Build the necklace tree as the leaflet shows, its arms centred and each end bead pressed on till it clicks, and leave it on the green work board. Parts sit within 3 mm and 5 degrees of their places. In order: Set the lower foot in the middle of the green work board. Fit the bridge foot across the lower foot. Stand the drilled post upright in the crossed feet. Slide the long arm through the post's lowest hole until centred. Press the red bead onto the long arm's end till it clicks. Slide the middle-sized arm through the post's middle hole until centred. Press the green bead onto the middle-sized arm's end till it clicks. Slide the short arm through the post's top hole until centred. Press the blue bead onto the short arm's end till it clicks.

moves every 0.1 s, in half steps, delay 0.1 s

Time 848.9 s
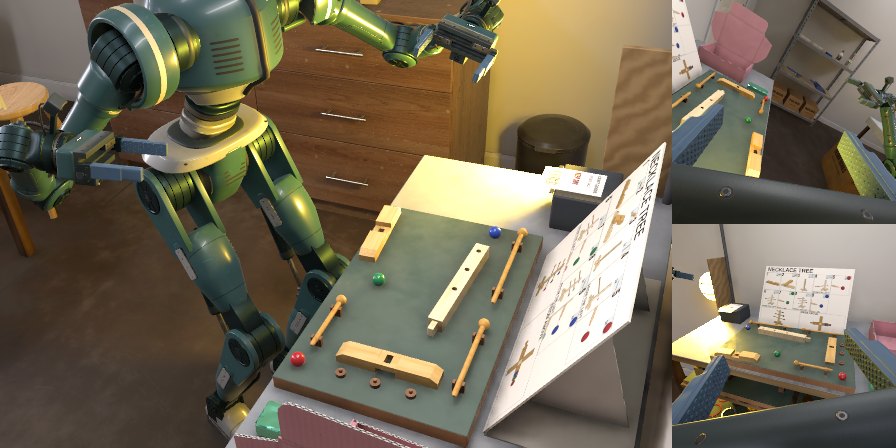C535 R422640502599510489492477403110e347684560 L542642576454509412414471541110e529674678

hold
B501498501
B503494505
B507489510
B511484515
B514478519
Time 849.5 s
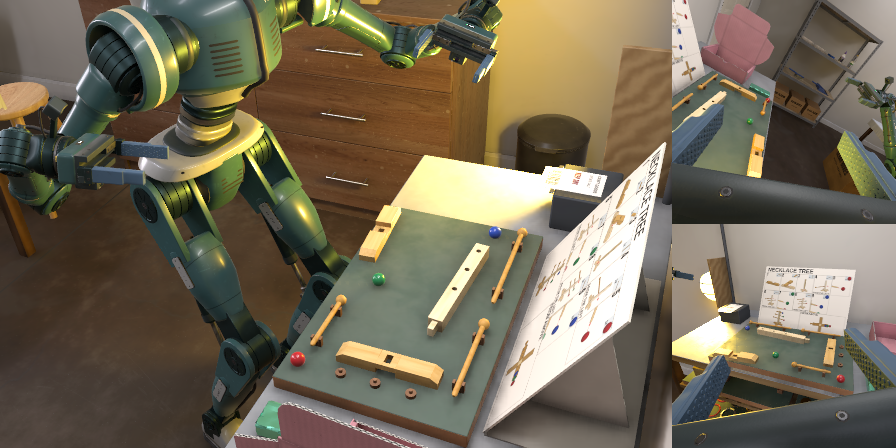C535 R424640497599510492494477403110e348684553 L542642574457509410413471539110e526674676

B516474523
B518471526
B520468528
B522466530
B522466530
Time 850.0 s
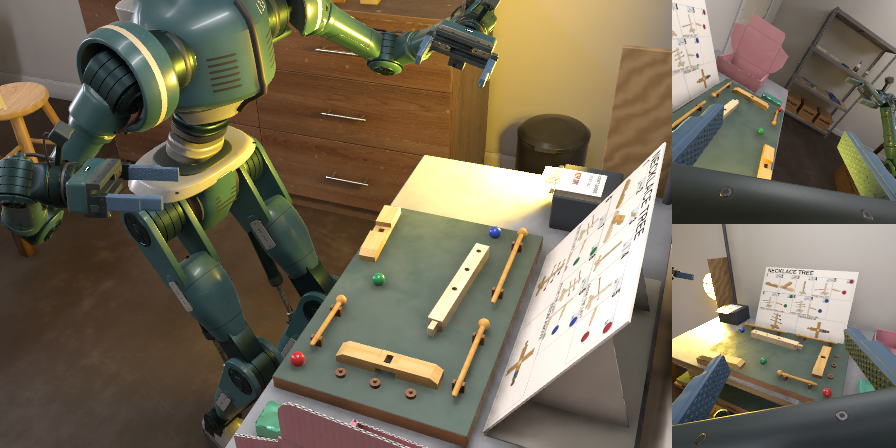C535 R434640477599510502504477403110e352684525 L543642566466509406409471530110e517674666

B522466531
B522466530
B521468528
B519471526
B516475523
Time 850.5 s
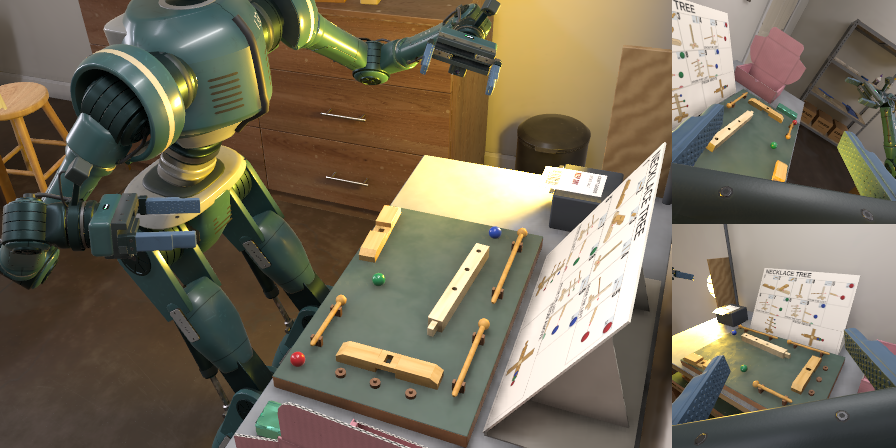C535 R447640457599510513515478404110e360684496 L545642558477509403406471519110e508674654

B513479520
B511483516
B508487511
B504493505
hold
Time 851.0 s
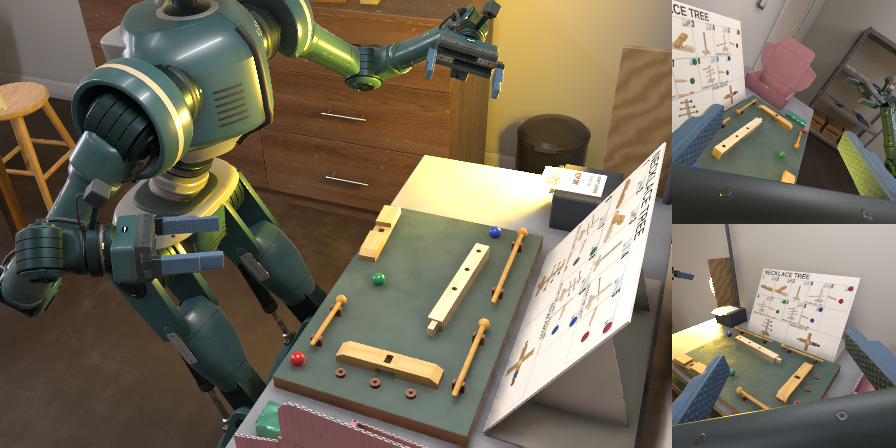C535 R454640449598510519521478405110e365684483 L547642554482509402405471514110e505674649

hold
hold
hold
R510510504499498504460 L501502496501498504460
R521524513496494507460 L500506492504494510460
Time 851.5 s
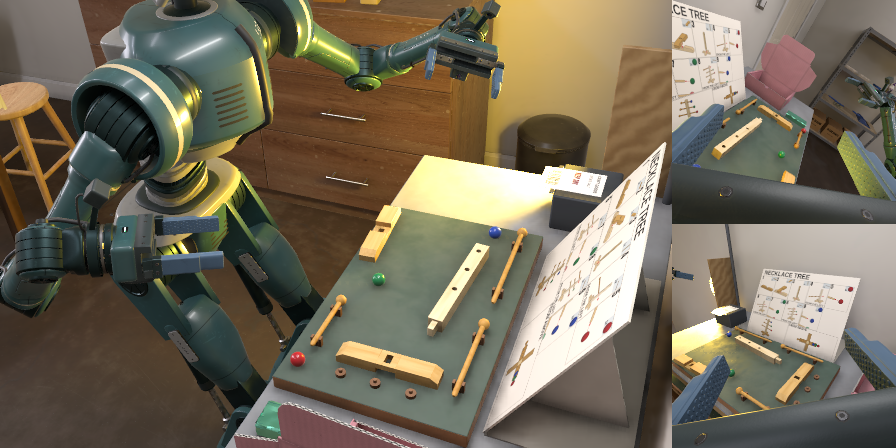C535 R454641450598511519521477405105e365684483 L547642554482509402406470514106e505673649

R538542522491488514460 L502510484507488516460
R551554529488484520460 L503516477510484521460
R556562537487482524460 L503518475512482524460
R556564540486482525468 L503518475512480527461
R555562544486482525500 L503516475514478528500
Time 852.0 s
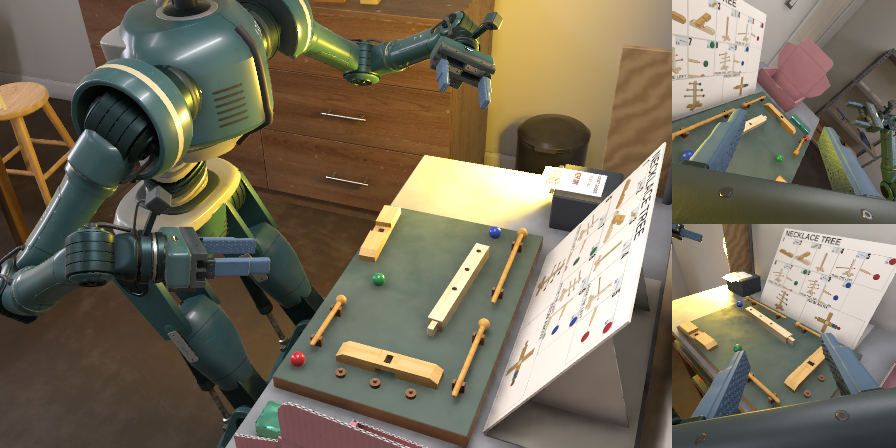C535 R468656458590531531540473412060e365680473 L548646548495517402413451496061e504670652

R553560546486482525500 L502518476514480528500
R552558550486480525500 L502518476512480527500
R549552553486480525500 L503518477511480526500
R548550554486482525500 L502518476512480527500
R545546557486482522500 L502520476514480526500
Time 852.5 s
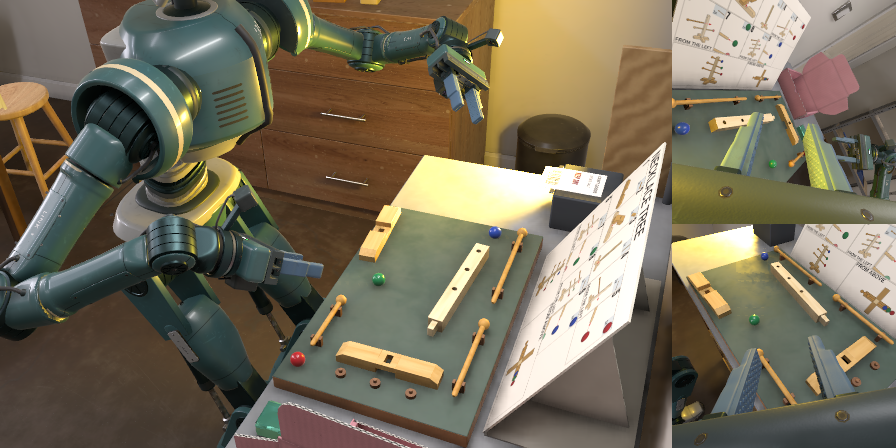C535 R482671473573555541561474425046e373668451 L548651542508529405432432474040e508664654

R539540554487484521500 L503518477512482524500
R532534547488486520500e577466439 L500516480510484524500
R529532547488486520500e587506466 L500516480510484524500
R531530551488486520500e598536485 L502516482511484523500
R531528557488486520500e609548502 L502516482510484521500
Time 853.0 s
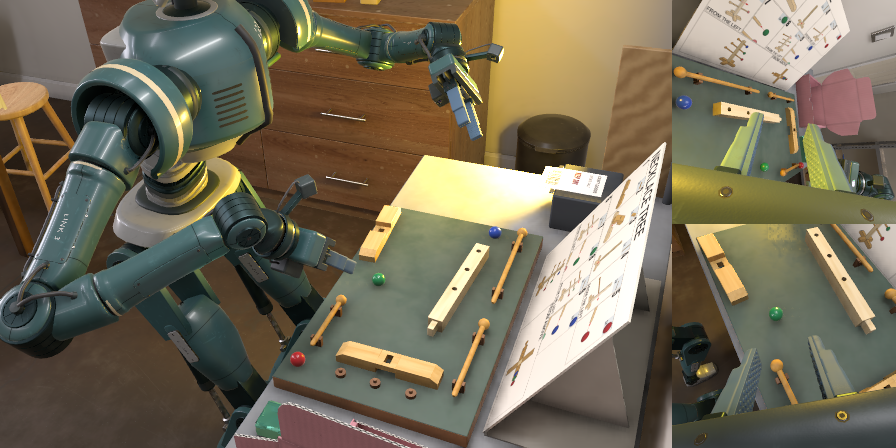C535 R492681487554573543576479439046e395665438 L549656536515541410454423457040e514663649

R530528565488484523500 L500516480511482523500
R532530572487482524500 L499518479514480526500
R530528577487482524500 L500520477512480527500
R527524582487482524500 L500520477512480527500
R526520581488482523500 L499520479512480527500
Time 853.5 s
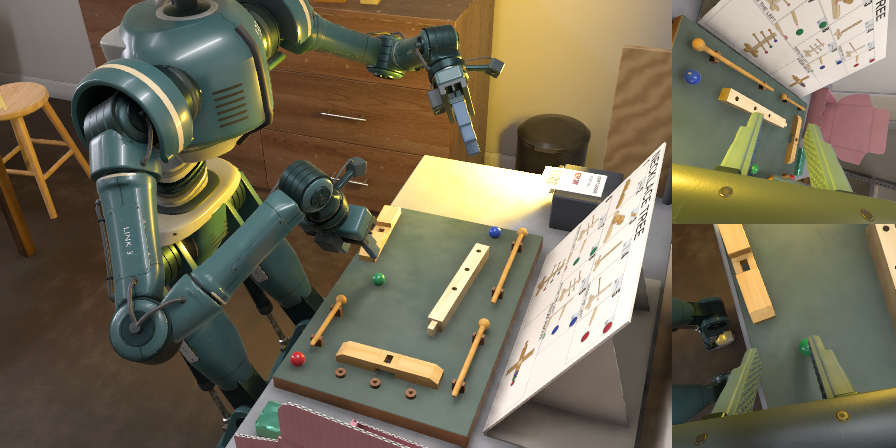C535 R500689508529587540589491455046e430676446 L549661530519555419482421442040e519664639

R523518575488482523500 L497520477512480527500
R516512557491488517500 L499518476512482527500
R508506537494492508500 L497518477514482528500
R503502517 L497518477512480527500
L497518477512480527500
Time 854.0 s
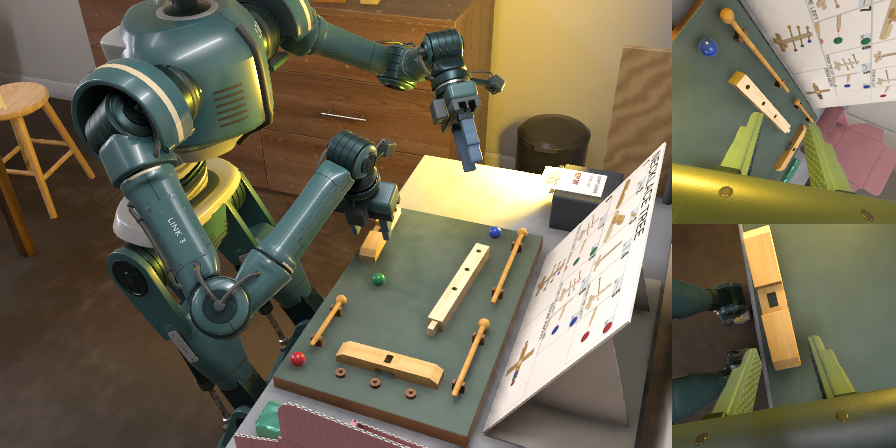C535 R504692521513593535594500465046e448676455 L548666523517569430515428432040e524665626

R500500500501500501500 L497518477512480527500
L497518477512480527500
L496518479512480527500
L495518477514480526500
L496518476514482526500
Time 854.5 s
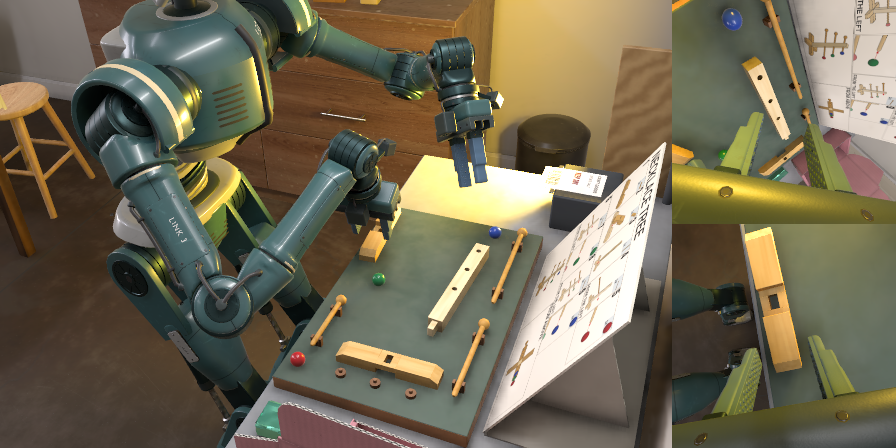C535 R504692521513593535594500465046e448676455 L547672516509582443548447430040e527664613

L496516476512482527500
L496516479512480527500
L496516479512480527500
L495518477512480527500
L495518474512480527500
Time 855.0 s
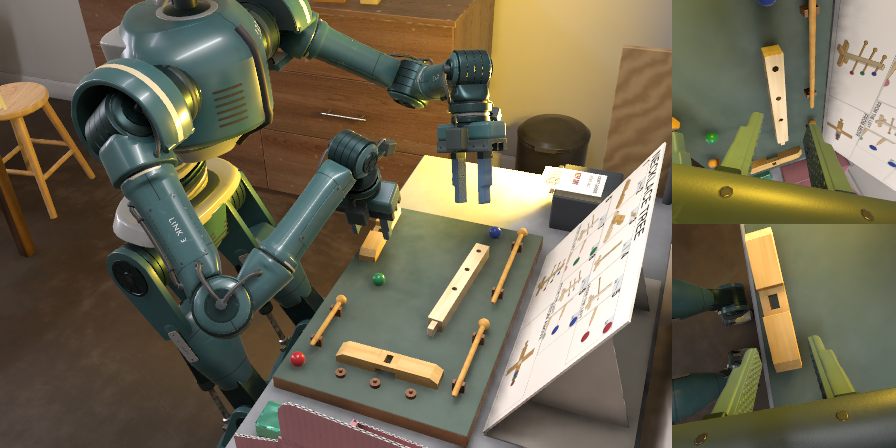C535 R504692521513593535594500465046e448676455 L546677511497588453570468436040e528662601

L496516476511482526500
L495514477511482526500
L495514477512480524500
L496514479512482524500
L496510484510488518500
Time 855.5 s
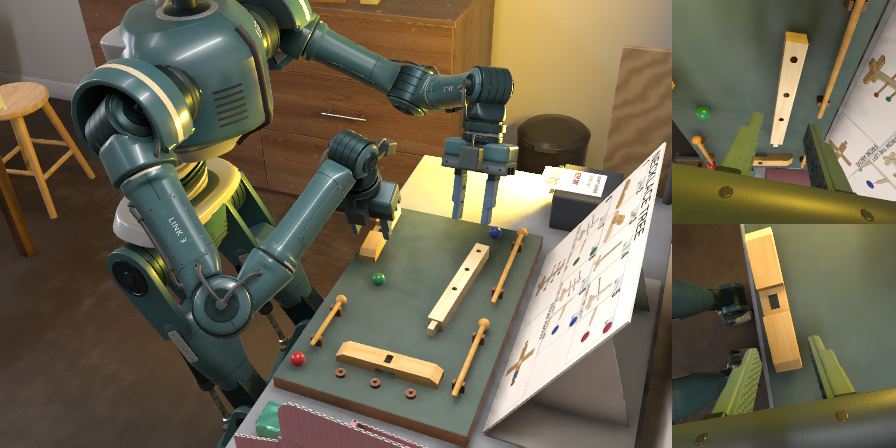C535 R504692521513593535594500465046e448676455 L544681504481591463586497449040e527660589

L499504490504492510500
L499502496501496504500
hold
hold
R500510508
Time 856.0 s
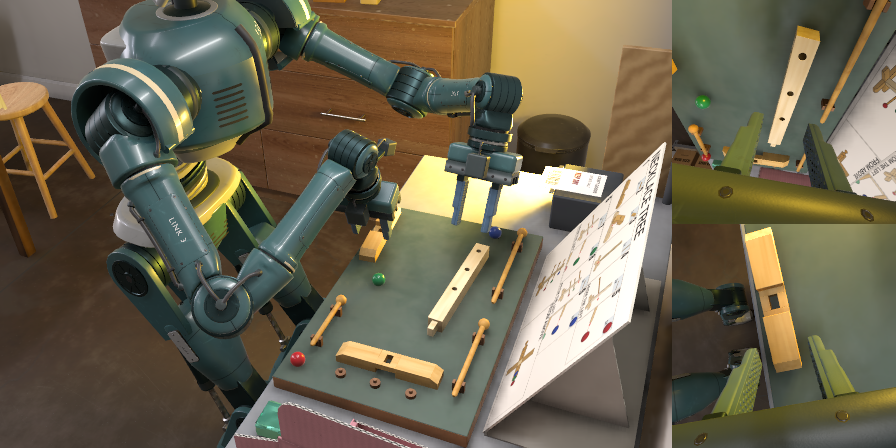C535 R504692521513593535594500465046e448676455 L544682503479591463587500451040e527660587

R500520517500498500500
R501524518
R501526516499498499500
R503526511
R503524509
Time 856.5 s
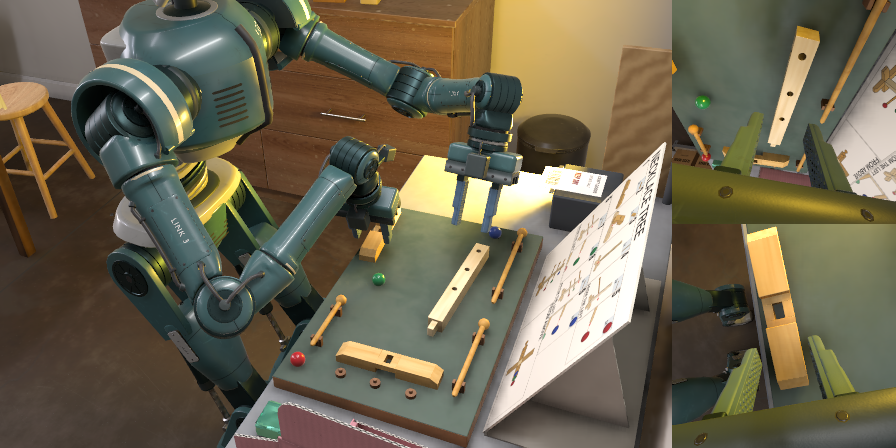C535 R504698525513593535594500466046e448678458 L544682503480591463587500451040e527660587

R501518507
R501512504
hold
R500502500
R500500500500500500460
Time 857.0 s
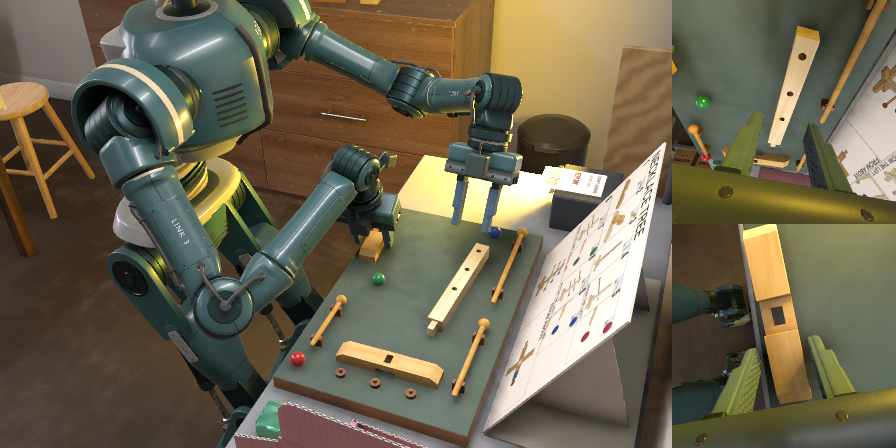C535 R504701526513593535594500466046e447679458 L544682503480591463587500451040e527660587

R500500500500500500460
R500500500500500500460
R500500500500500500465
hold
hold
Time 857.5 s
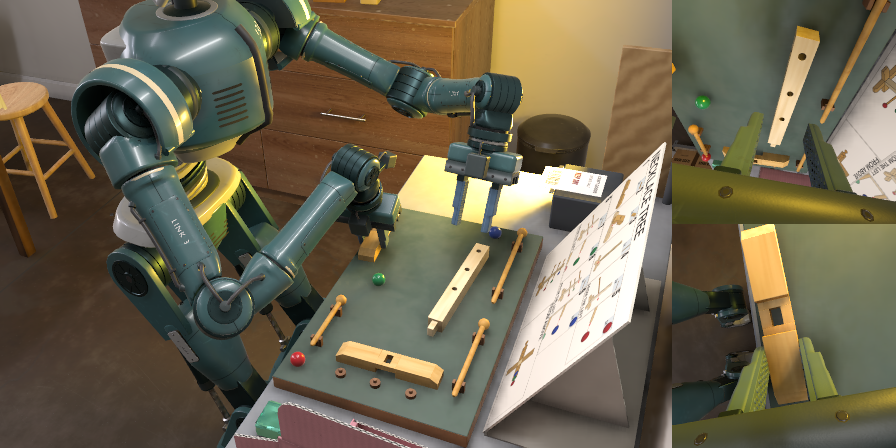C535 R504701526513593535594500466029e447679458 L544682503480591463587500451040e527660587

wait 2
R500492500e501504504
R500484497
R502476484
R505470468500502500500
R506474438501504501500
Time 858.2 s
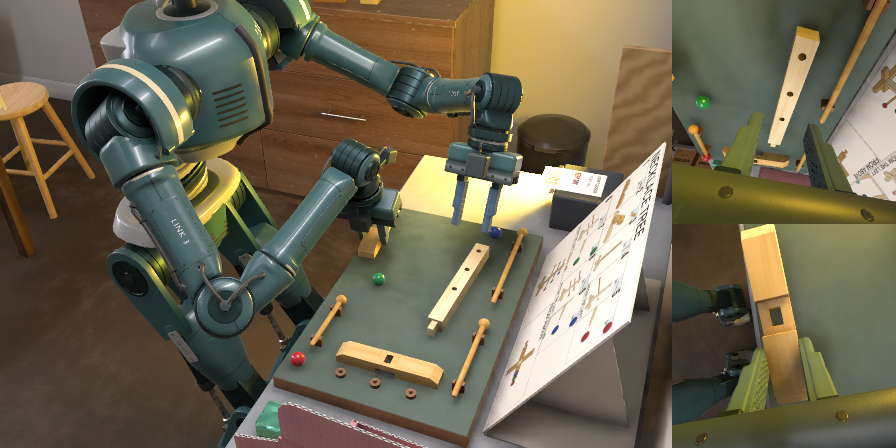C535 R505696523513593535594500466029e448678457 L544682503480591463587500451040e527660587

R509480415
R509488401500504500500
R511494397
R511500397500504500500e461482466
R509504401500504500500
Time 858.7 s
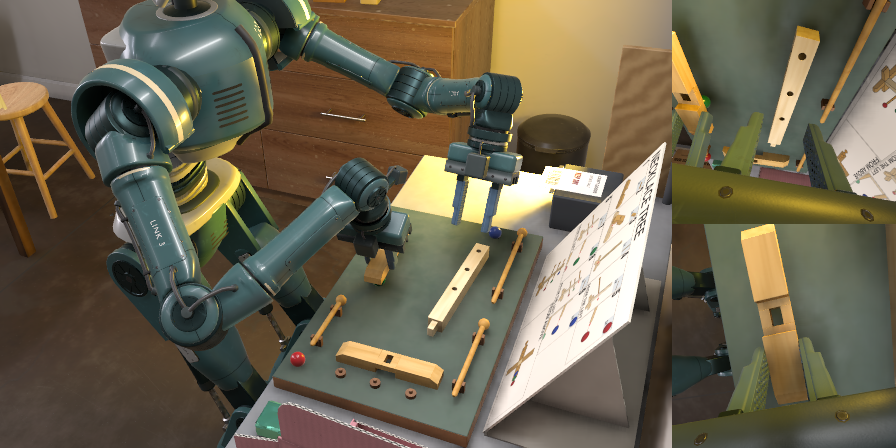C535 R508693496514593535593500463029e438671445 L544682503480591463587500451040e527660587

R508510400500504500500
R509516398500504500500
R509522412500504500500
R506524429499504499500
R503522458
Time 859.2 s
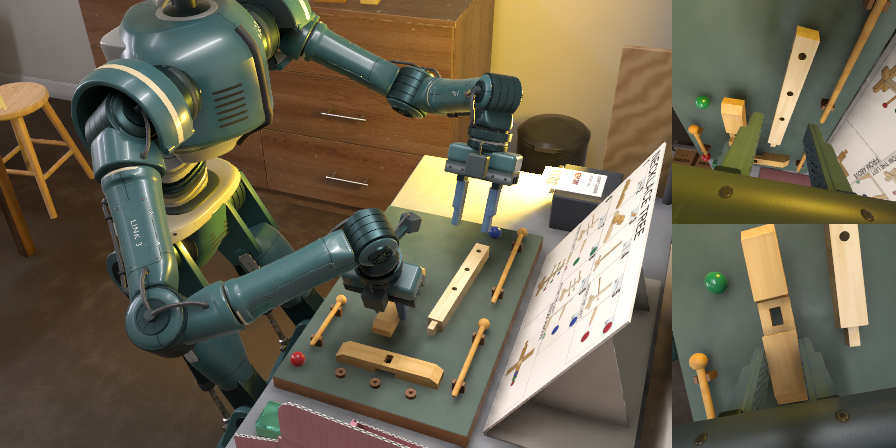C535 R510698472515593535591500460029e430667439 L544682503480591463587500451040e527660587

R502518482
R500514497
R500508500
hold
hold
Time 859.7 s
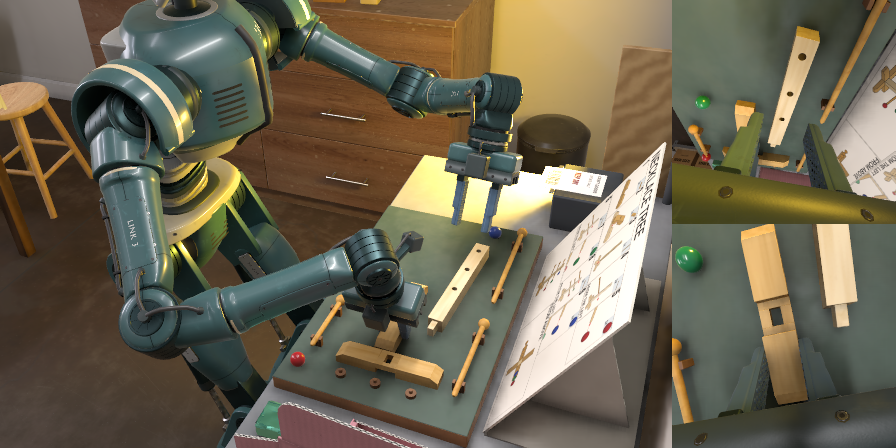C535 R511701469516593534591500459029e429668439 L544681503480591463587500451040e527660587

R500500500
R500502500
R500504500
R500506500
R500500500
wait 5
R500500500500500500517
hold
hold
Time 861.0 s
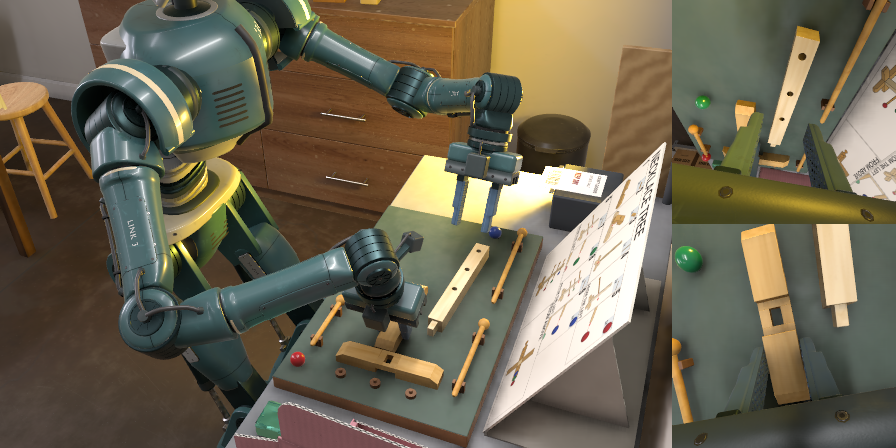C535 R511701469516593534591500459040e429668439 L544682503480591463587500451040e527660587

hold
hold
hold
R499492499 L496506490
R497482494 L489514477
R494470489500502500500 L479524456
